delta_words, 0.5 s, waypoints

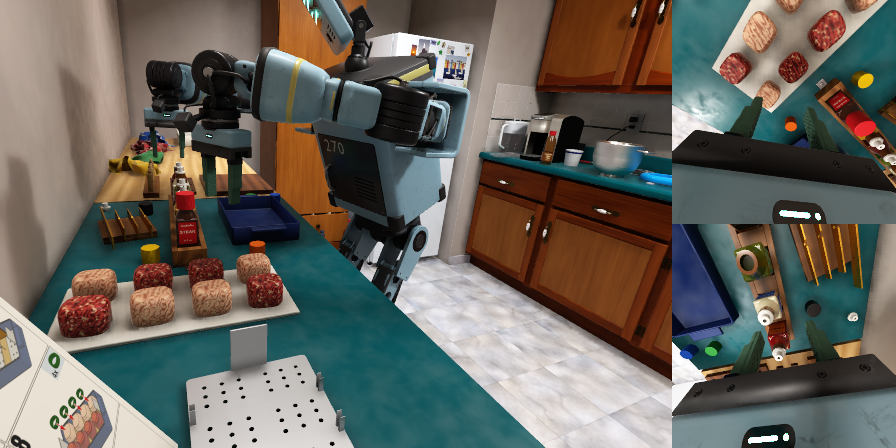R -465 188 1073, -2 100 1, -92 -2 -40, 58. L -200 187 678, 0 100 1, -81 -1 59, 58. Base. Camera 378, 2 32 95, 100 -7 0

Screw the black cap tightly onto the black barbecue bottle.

R right 0 L right 0 B526526504
